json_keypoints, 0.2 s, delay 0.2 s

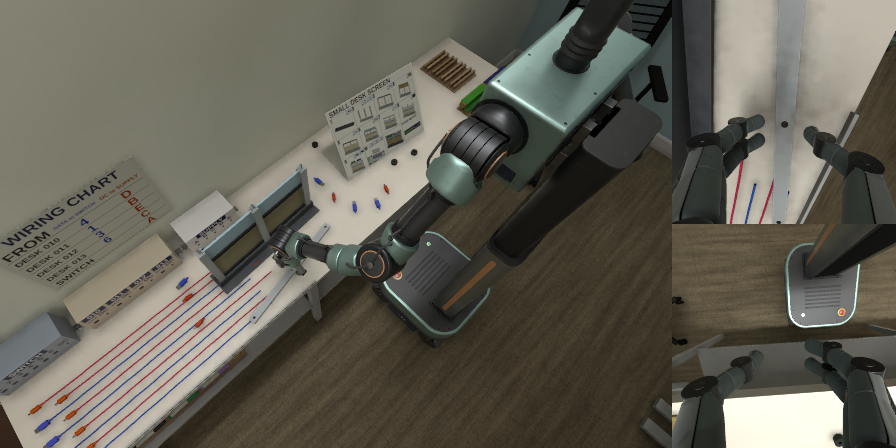R 130 -256 84, -5 4 -100, 2 100 4, 45, tips 0 -31 145, 12 30 146, -12 30 146. L 352 549 42, 3 0 -100, -98 -19 -3, 42, tips 0 30 146, 12 -29 147, -12 -29 147. Base. Camera -67 738 1271, 32 -30 -90, -69 -72 0
{"right": {"points": [135.9, -261.2, 203.5, 129.2, -288.6, 82.5, 130.4, -224.0, 85.0], "thumb": [0.0, -31.4, 145.3], "index": [11.5, 30.3, 146.3], "middle": [-11.5, 30.3, 146.3]}, "left": {"points": [348.6, 548.1, 162.4, 321.9, 542.5, 41.4, 383.0, 554.6, 43.5], "thumb": [0.0, 30.5, 145.7], "index": [11.5, -29.1, 147.2], "middle": [-11.5, -28.7, 146.6]}, "base": [0.0, 0.0, 0.000]}

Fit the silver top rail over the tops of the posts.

{"right": {"points": [135.9, -261.0, 203.5, 129.1, -288.6, 82.5, 130.3, -223.7, 85.1], "thumb": [0.0, -31.7, 145.3], "index": [11.5, 30.6, 146.3], "middle": [-11.5, 30.6, 146.3]}, "left": {"points": [349.3, 547.9, 145.9, 326.5, 543.9, 25.2, 378.3, 554.2, 26.7], "thumb": [0.0, 23.4, 143.7], "index": [11.5, -22.6, 145.6], "middle": [-11.5, -23.7, 145.2]}}
